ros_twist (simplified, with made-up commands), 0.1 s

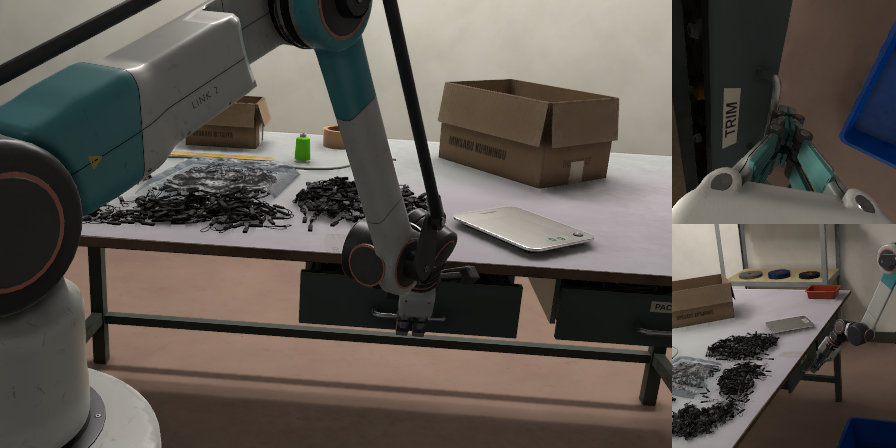R 736 -373 23, 58 0 -81, -81 1 -58, 0. Camera -476 -296 584, 95 5 -30, 6 -100 5

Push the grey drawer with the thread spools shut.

twist: {linear: {x: 0.013, y: 0.000, z: 0.001}, angular: {x: 0.00, y: 0.00, z: 0.00}}
gripper: {position: 0.000}
